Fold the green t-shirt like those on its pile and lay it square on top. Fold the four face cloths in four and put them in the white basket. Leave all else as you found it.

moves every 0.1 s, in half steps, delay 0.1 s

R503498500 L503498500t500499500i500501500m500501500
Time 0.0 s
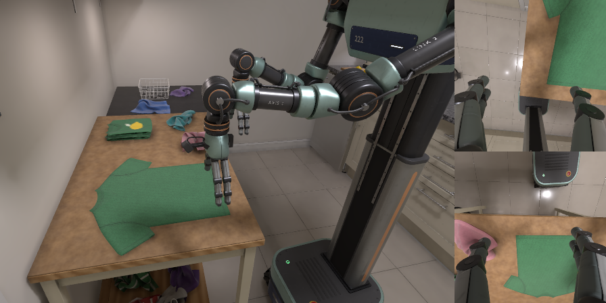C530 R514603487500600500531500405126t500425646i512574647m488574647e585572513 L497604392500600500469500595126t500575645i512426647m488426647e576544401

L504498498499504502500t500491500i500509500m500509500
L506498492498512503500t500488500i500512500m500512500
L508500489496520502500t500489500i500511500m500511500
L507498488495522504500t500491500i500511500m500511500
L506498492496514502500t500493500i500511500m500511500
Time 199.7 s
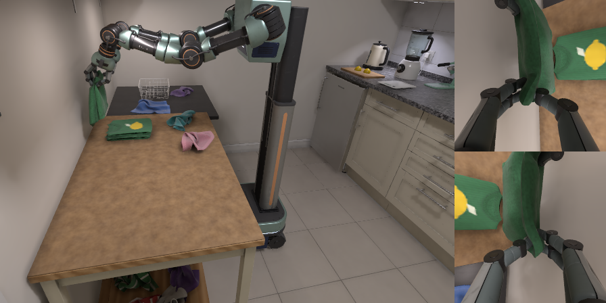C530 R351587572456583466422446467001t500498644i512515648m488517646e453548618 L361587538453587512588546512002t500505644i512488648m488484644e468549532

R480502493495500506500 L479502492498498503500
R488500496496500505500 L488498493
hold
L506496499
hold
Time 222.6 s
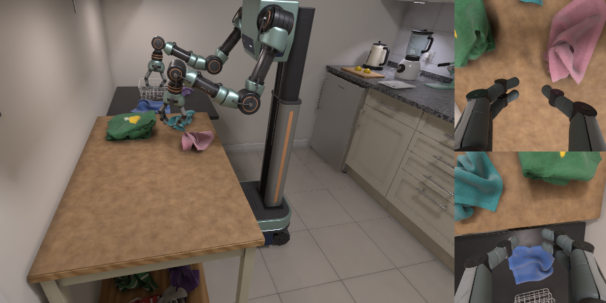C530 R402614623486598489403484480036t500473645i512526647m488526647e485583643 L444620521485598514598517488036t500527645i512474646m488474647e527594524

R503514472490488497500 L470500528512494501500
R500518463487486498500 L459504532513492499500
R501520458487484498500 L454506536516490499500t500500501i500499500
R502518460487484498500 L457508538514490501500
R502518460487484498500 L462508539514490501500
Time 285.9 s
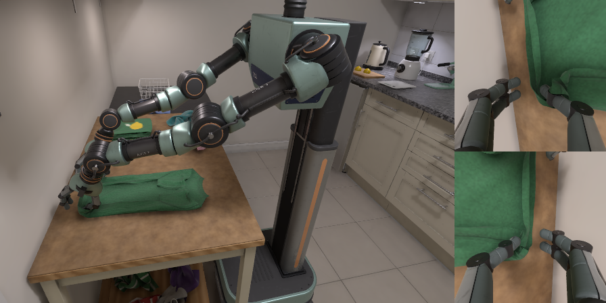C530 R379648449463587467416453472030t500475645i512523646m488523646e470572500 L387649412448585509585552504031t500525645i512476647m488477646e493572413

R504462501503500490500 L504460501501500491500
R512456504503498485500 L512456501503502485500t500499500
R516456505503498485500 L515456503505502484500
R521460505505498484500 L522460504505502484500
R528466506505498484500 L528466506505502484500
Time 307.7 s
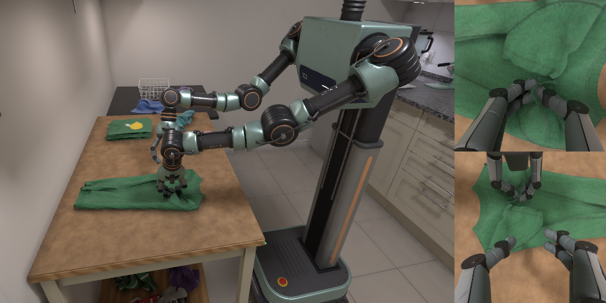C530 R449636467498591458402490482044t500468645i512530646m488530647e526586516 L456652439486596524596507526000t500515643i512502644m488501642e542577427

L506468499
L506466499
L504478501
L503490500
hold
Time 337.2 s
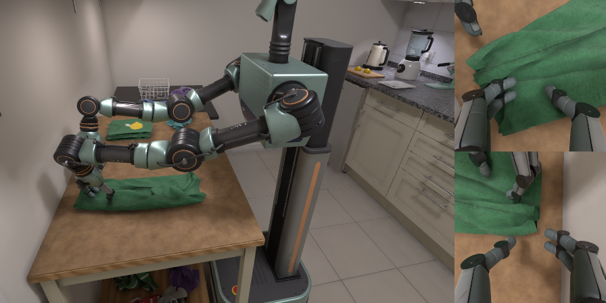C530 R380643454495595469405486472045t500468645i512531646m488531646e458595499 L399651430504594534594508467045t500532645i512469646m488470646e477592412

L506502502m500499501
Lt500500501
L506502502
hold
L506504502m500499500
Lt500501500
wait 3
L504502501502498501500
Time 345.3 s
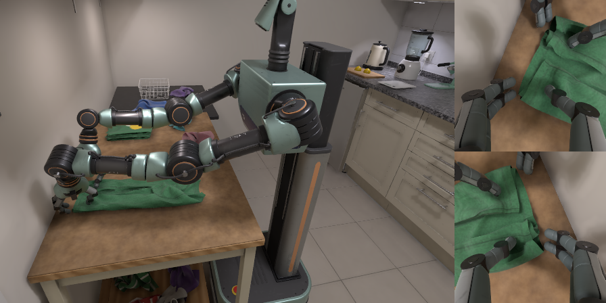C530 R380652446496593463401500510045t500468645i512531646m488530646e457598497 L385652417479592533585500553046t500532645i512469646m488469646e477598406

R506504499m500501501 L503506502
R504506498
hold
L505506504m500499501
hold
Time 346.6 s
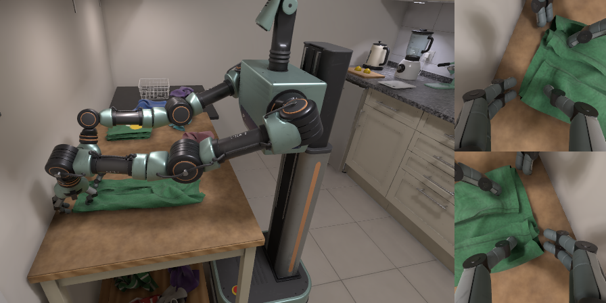C530 R380652446495593463401499511041t500471646i512529646m488529647e457598497 L385652417479592532585501553041t500529645i512471646m488470646e477597406

Rt500505500i500496500m500495500 Lt500495500i500504500m500505500
Ri500496500m500499500 L506506505t500495500i500504500
Rt500505500i500496500m500499500 Lt500495500i500504500m500505500
Rt500505500i500496500m500499500 Lt500495500i500504500
Rt500505500i500496500m500500501 Lt500495500i500504500
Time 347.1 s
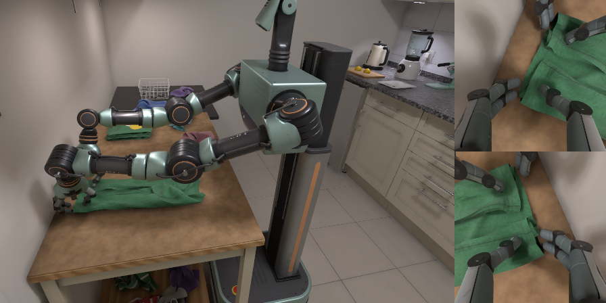C530 R380652446495593463401499511032t500477645i512523646m488529646e457598497 L385652417479592532585501553031t500522645i512476646m488471647e477597406

Rt500505500i500496500 Lt500495500i500504500m500502500
Rt500505500i500496500 Lt500495500i500504500m500501500
Rt500505500i500496500 Lt500495500i500504500
Rt500505500i500496500 Lt500495500i500504500m500501500
Rt500505500i500496500 Lt500495500i500504500m500501500
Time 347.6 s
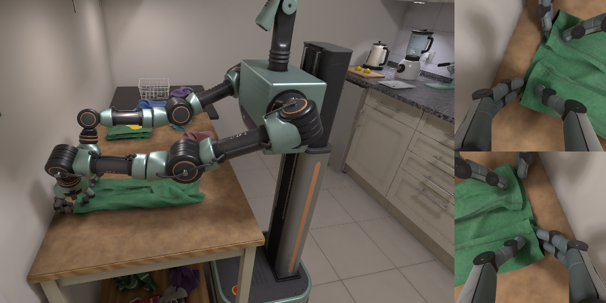C530 R380652446495593463401499511022t500484646i512518646m488529647e457598497 L385652417479592532585501553022t500515645i512482646m488471647e477597406

Rt500505500i500496500 Lt500495500i500504500m500500501
Rt500506500i500496500 Lt500495500i500504500
Rt500506500i500496500 Lt500495500i500504500
Rt500506500i500496501 Lt500494500i500504500
Rt500506499i500496500 Lt500494500i500504501
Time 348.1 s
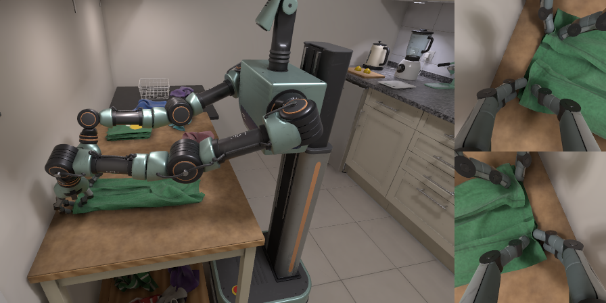C530 R380652446495593463401499511013t500491646i512512646m488529647e457598497 L385652417479592532585501553013t500509646i512487646m488470647e477597406

Rt500506499i500495500 Lt500494499i500504500
Ri500494500 Li500505500
Rt500504500i500494500 Li500506500
Ri500494500
Ri500492499 Li500507499
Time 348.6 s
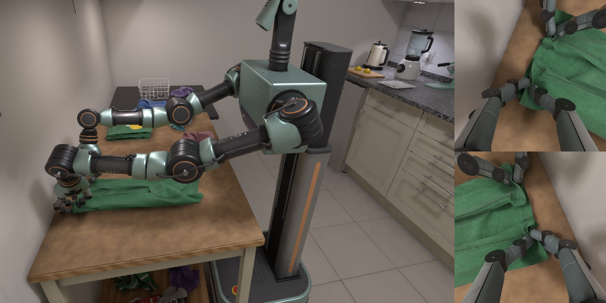C530 R380652446495593463401499511005t500496646i512508648m488529647e457598497 L385652417479592532585501553006t500504646i512491647m488470647e477597406

Rt500511494i500490495m500491498 Lt500498499i500503498m500501500
Rt500521487i500482490m500483495 Lt500488494i500511495m500509498
Rt500527481i500477486m500476492 Lt500479488i500518491m500517496
Rt500522485i500480489m500480494 L505504504t500473482i500524487m500523493
Rt500518488 Lm500520494
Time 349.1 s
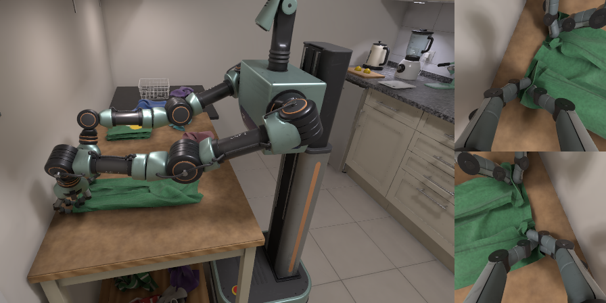C530 R380652446496593463401500510000t500506641i512502645m488518643e457598497 L384652417479592532585501553001t500501645i512493647m488473646e477597406

R507502500t500517488m500489497 L508502503t500477485
L506502502t500480487i500523488m500507498
R506504499 L503502502t500484490i500520490m500504499
Lt500483489i500521489m500507499
R506506499 L503504502t500480487i500523488m500509498
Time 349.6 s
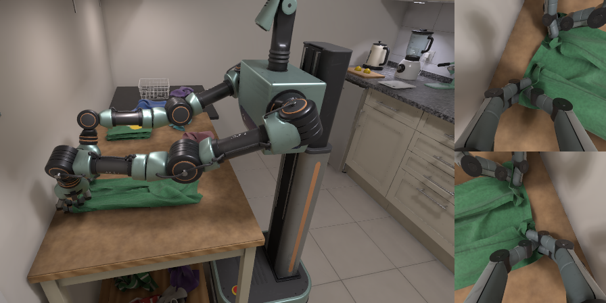C530 R380652446496593463401500510000t500507641i512502645m488516643e457597497 L385652418479592533585500553000t500497643i512494647m488484643e476597406

Lt500479486i500524487
Lm500510497
hold
hold
L503506502
hold
L503504502
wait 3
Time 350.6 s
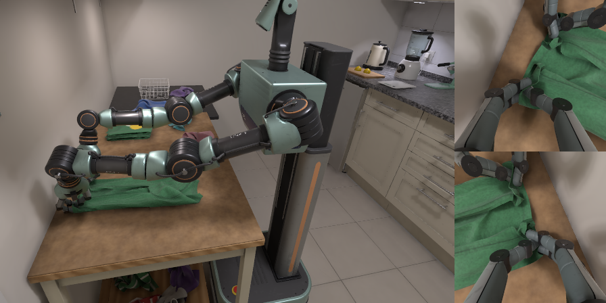C530 R380652446495593463401499510000t500507641i512502645m488516643e457597497 L385652418479592532585501553000t500497643i512494647m488484643e476596406

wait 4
R507498498 L505496504
R508488499 L506488502
R509474501i500480490 L509474501t500482488i500523489m500508498
R512464504t500512492i500484492m500493498 L510462503t500487492i500518492m500504500
R515458503t500507496i500489495m500498500 L515458503t500492496i500513494m500499501
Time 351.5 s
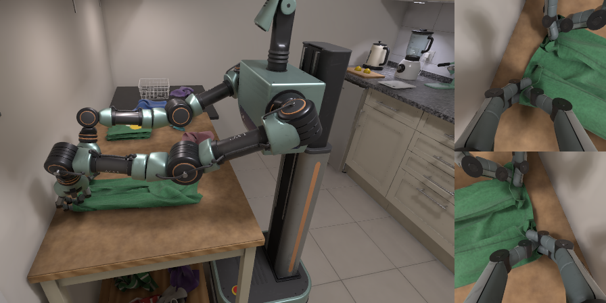C530 R381649446496593463401500510000t500506641i512501646m488516644e458599496 L385649418480592533585500553000t500497643i512494648m488484643e477598406

R515462503t500504497i500491496m500500501 L515462503i500514494
R515472503t500505497 L515472503
R513480502 L513478502
R509488501m500499499 Lm500502500
hold
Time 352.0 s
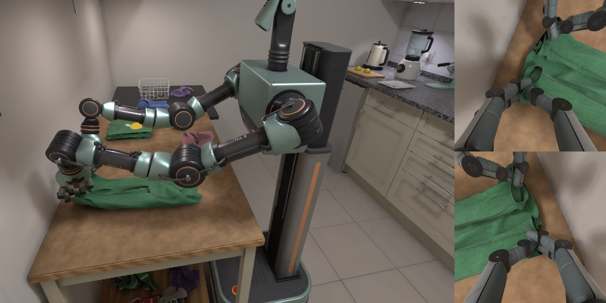C530 R384642446496593463401500510000t500505642i512501646m488517645e460602496 L388641418479592533585500553000t500497643i512494648m488481644e479602407

R502498501
hold
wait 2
L503496500
hold
L500498500
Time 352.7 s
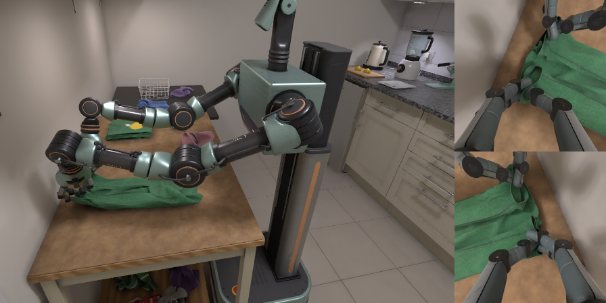C530 R384641446496593463401500510000t500505642i512501646m488517644e460602496 L388641418480592533585500553000t500497643i512494648m488481645e479602407

L502498501
hold
hold
hold
hold
hold
L503498500
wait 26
R511494505502494504500 L512494501498506503500
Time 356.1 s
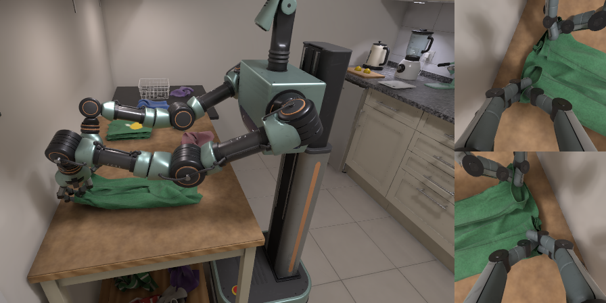C530 R384641446496593463401500510000t500505642i512501646m488517644e460602496 L388641418480592533585500553000t500497643i512494648m488481645e478601407

R519488511504490508500 L522488501494512505500
R528484516505484511500 L533484502490518507500
R535480520505480514500 L542480503487524511500
R538478523507478515500 L545480503487528511500
R536480522508478516500 L543480502486528509500t500491495i500515493m500503499
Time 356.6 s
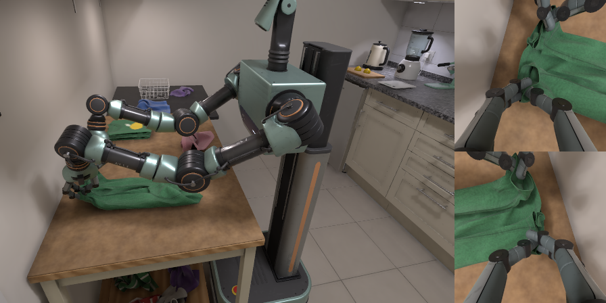C530 R389639449493593465400492499000t500505642i512501646m488517644e465609495 L394638418478593529591509541000t500497643i512494648m488481645e483609410

R530484517506482512500 L535484503489522509500t500492495i500514493
R523488512504488508500 L526490502492514504500i500514494
R512494507 L514494501496508502500
R503496502502498501500 Lm500502500
R502498501
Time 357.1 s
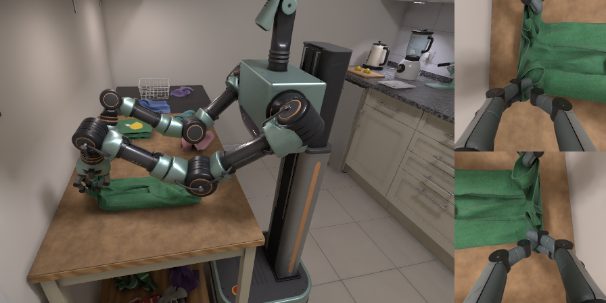C530 R395635453488594468403482485000t500505642i512501646m488517644e471616494 L402635419476594525596518523000t500497643i512495648m488482645e487615414

hold
hold
L502496501
R503488500e497488500 L502486501e497486498
R503472500e496470502 L502472501e497470498
R502456501e496456502 L503456500e498458499
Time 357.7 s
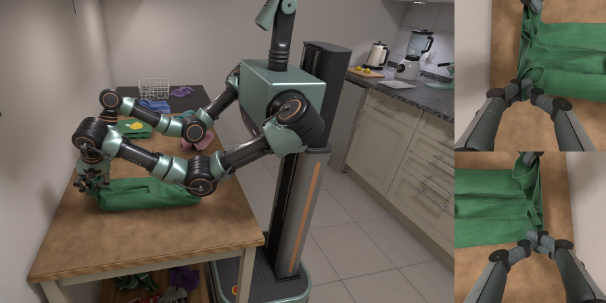C530 R395634453488594469403483484000t500505642i512501646m488517644e470615493 L402634419477594525596518523000t500497643i512495648m488482645e487614414

R502448501e494452501 L504448501e497452498
R502448501e494452501 L503448500e496452499
R502456501e496456502 L502456501m500502499e497454498
R502468501e500460503 L502468501e501460498
R503486500
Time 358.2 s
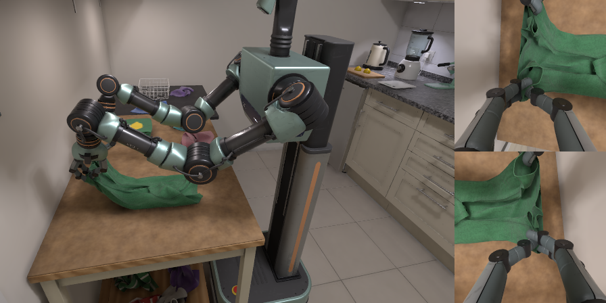C530 R395622454488594469403482484000t500505642i512501646m488517644e470603493 L402621419477594525596518523000t500497643i512495648m488482645e486602414

hold
hold
hold
hold
hold
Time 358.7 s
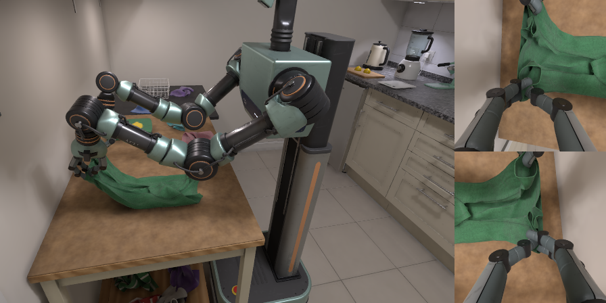C530 R395620453488594469403483484000t500505642i512501646m488517644e470601493 L402620419477594525596518523000t500497643i512495648m488482645e487600414

hold
hold
R502498501
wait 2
B493501499
B482502499
L507494500 B469503498
B458505497
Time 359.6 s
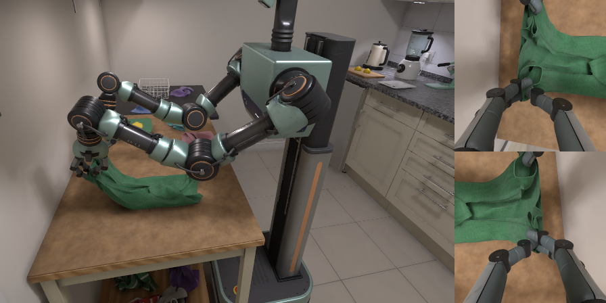C530 R397621454489594469403483485000t500505642i512501646m488517644e474601494 L404621419477594525596517523000t500497643i512495648m488482645e490600414

B449506496
B443507495
B439507495
B437508495
B441507495
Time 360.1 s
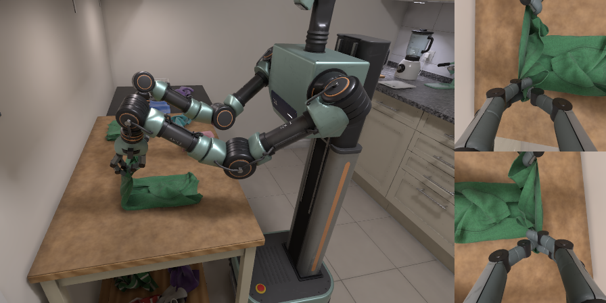C530 R427620459488594469403483486000t500505642i512501646m488517644e503601498 L433620425477594525596518521000t500497643i512495648m488482645e518600418

B445507495
B452506496
B462504497
B473503498
B485502499
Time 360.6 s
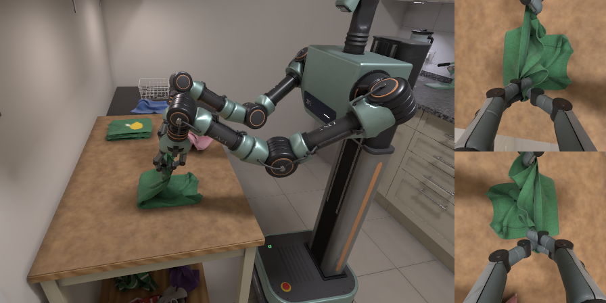C530 R456620464487594469402482488000t500505642i512501646m488517644e532601502 L461620429477594526596518520000t500497643i512495648m488482645e545600421

hold
hold
hold
hold
hold
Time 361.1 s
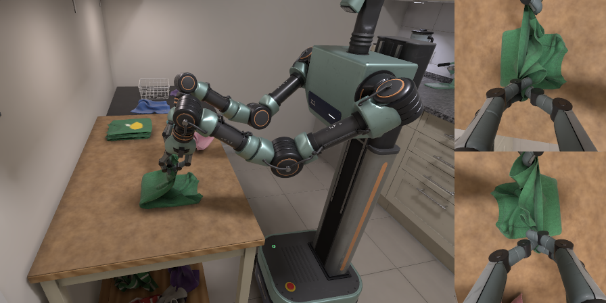C530 R458621465487594469402483488000t500505642i512501646m488517644e535601502 L464621430478594526596517520000t500497643i512495648m488482645e549600422

hold
hold
hold
hold
hold
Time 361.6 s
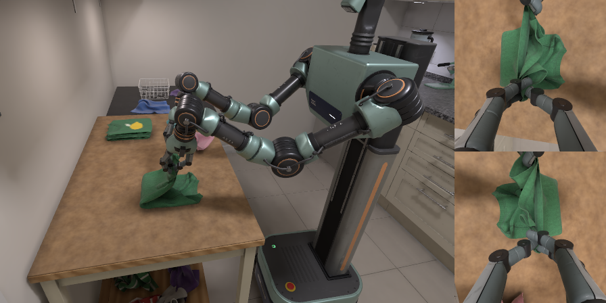C530 R459620465487594469402482488000t500505642i512501646m488517644e536601502 L465620430477594526596518519000t500497643i512495648m488482645e549600422

hold
R509506501498498499500 L509506501501500498500
R513516502498498496500 L513516502502502497500
R516526505499496494500 L519524501504502495500
R519532504498494493500 L524532500504502495500
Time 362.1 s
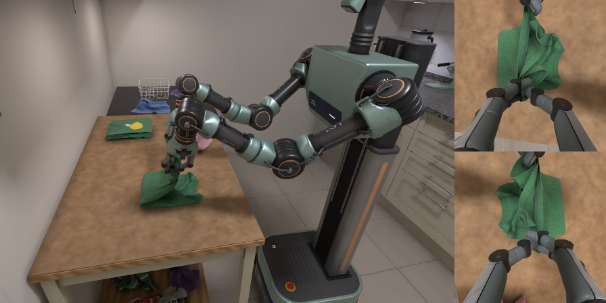C530 R461623465489594468402484487000t500505642i512501646m488517644e536602503 L466623430479594527597516519000t500497643i512495648m488482645e550601422

R521536505498494493500 L526536502505504494500
R521538505499496492500 L523538502503504492500
R519538504499498492500 L520540503503502492500
R520540503500498493500 L520540503502500494500
R519540501502500494500 L519540501502500494500
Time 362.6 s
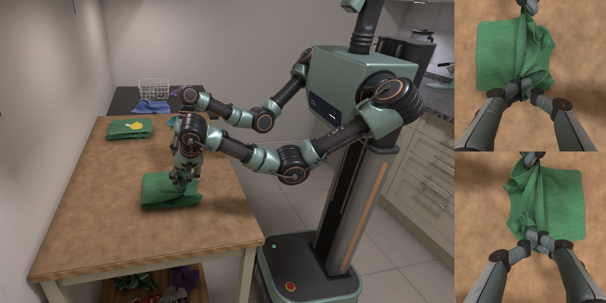C530 R466634466497594466402491483000t500505642i512501646m488517644e539606505 L472634431486594531598509517000t500497643i512495648m488482645e554606421

R517540500502500494500 L518540503500500493500
R514540501501500496500 L514540501
R513540502500500497500 L512540501500500497500
R510534503 L510534500
R507522500501500498500 L507522500501500498500
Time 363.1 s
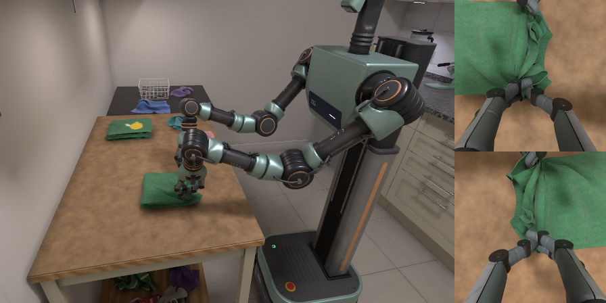C530 R470645466502594467402496483000t500505642i512501646m488517644e543610506 L476645431491595531598504517000t500497643i512495648m488482645e558610421

R506510499 L506510499
R501502498500500500500
L502498501
R502496501
hold
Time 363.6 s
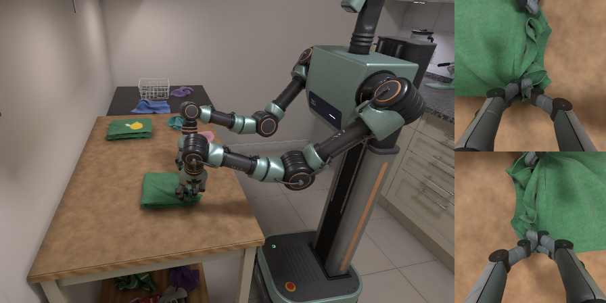C530 R470648466502595468402497483000t500505642i512501646m488517644e544611506 L476648431491594532598504517000t500497643i512495648m488482645e559611421

hold
hold
R500498500
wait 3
R504500501498500499500t500502498i500494497m500501500 L506500499t500496497i500510495m500501500
R508500503t500485503i500510501m500507502 L507502500503500500500t500513501i500494498m500494501
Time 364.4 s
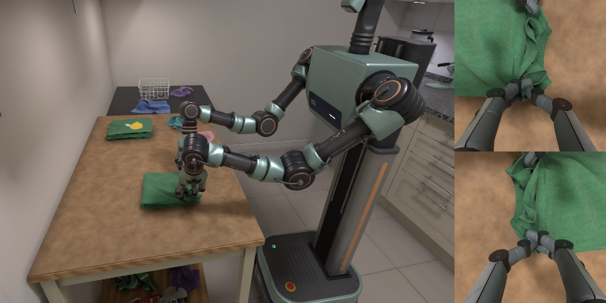C530 R470648466502595468402497483000t500505642i512501646m488517644e544610506 L476647431491594532598504517000t500497643i512495648m488482645e559611421

R509500504497500498500t500470503i500522501m500515502 L508502499t500532503i500475500m500486502
R508500503t500467503i500528501m500517502 L508500499503500500500t500537503i500470500m500484502
R508502503498500499500 L507500500503500500500t500533501i500471499m500485501
R508500503497500498500t500482500i500518500 L507500500503500500500t500516499i500484498m500489500
R508500503 L510500500503500500500t500506500i500490499m500492500
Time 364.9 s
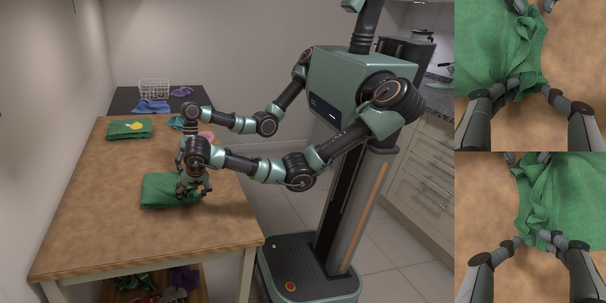C530 R472648467504594466402498483037t500474646i512524647m488532647e545612507 L478648431491594534598503517045t500531646i512471647m488467647e560612420

R509500504497500500500m500501500 L510500500504500498500
R510500503497500500500i500503500 L510500500t500499500i500496500m500498500
R510500503497500498500 L509500501i500498500
R509498501 L509500501503502500500i500499500m500502500
R508498503498500499500 L509500501i500500501m500503500
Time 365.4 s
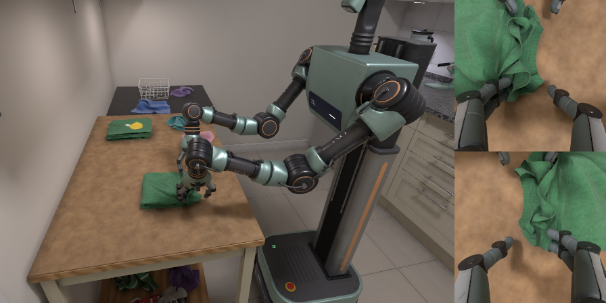C530 R474649467505593463402499483053t500464645i512534647m488535647e546613508 L480649431492593536598501517059t500536645i512462646m488460647e562613420

R509500501498500499500 L509500501503500500500i500501500m500504500
R510500503498500499500 L510498503i500502500m500505500
R510498503498500499500 L512498501503500500500i500502500
R510498503497500498500 L510500503503500500500i500502500m500504500
R510498500 L510500503503500500500m500503500
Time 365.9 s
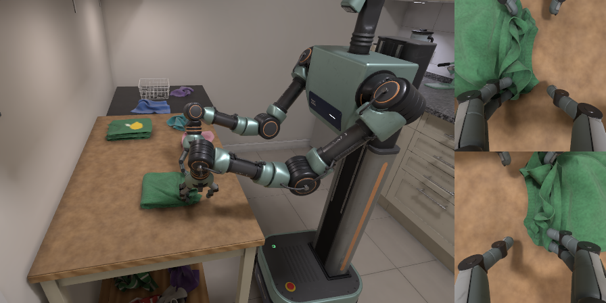C530 R476649468506592461401500483054t500464645i512535647m488535647e547615509 L482649431493592538599501517056t500536645i512463646m488464647e563615419

R510498500497500500500 L508498503m500503500
L506498502m500501500
hold
Lm500499500
hold
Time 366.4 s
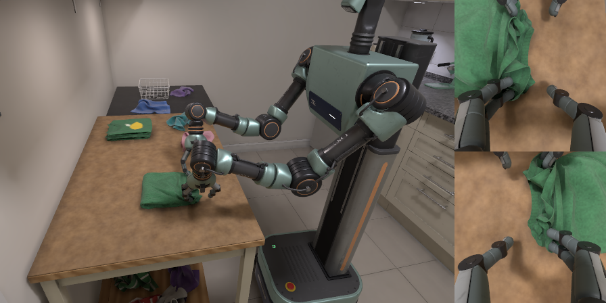C530 R477649468507591460401500483054t500464645i512535647m488535647e549616510 L484649432493592540599500517054t500536645i512464646m488466647e564616419

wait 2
R502496501 L503494500
R502486501e496484499 L503484500e497486498
R502470501e497468500 L500470500e497468498
R503454500e496456499 L502456501e497456498
R503446500e494454498 L503446500e497454498
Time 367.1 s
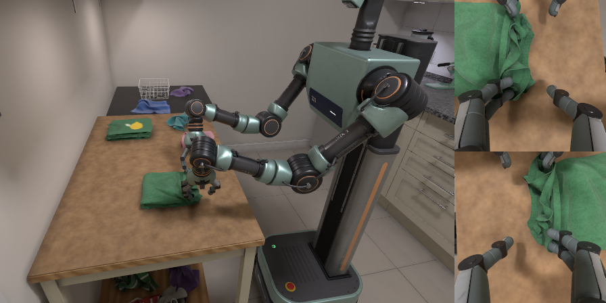C530 R477644468507591460401500483054t500464645i512535647m488535647e548613510 L484644432493592540599500517054t500536645i512464646m488465647e564612419

R503450500e494456498 L503450500e497456498
R502456501e496456499 L502456501e497458498
R502458501e497456500 L502458501e497456498
R502458501e497456500 L502456501e497456498
R503460500e497456500 L503458500e497458498
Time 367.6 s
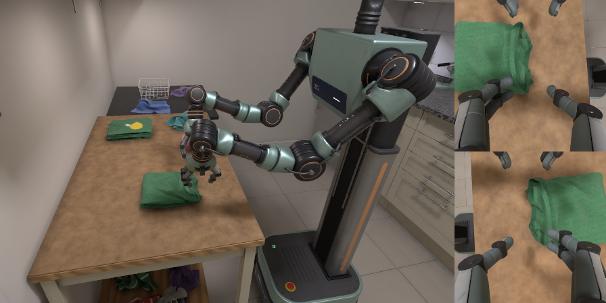C530 R477631468507591460401500483054t500464645i512535647m488535647e548601509 L484632432493592540599500517054t500536645i512464646m488465647e564601419

R503468500e499460502 L503468500e500460497
R503482500e499472502 L502482501e500472497
R502496501 L502496501
hold
hold
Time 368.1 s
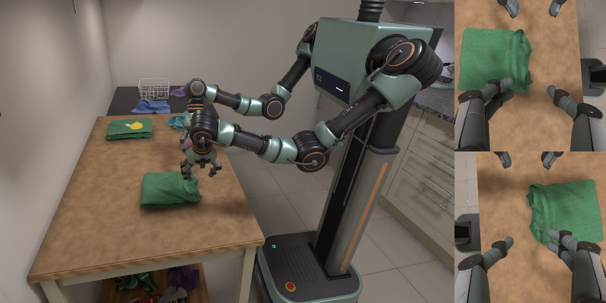C530 R477627468507591460401500483054t500464645i512535647m488535647e549593510 L484627432493592540599500517054t500536645i512464646m488465647e564593419

hold
hold
B493501500
B479503499
B465506497
B458507497
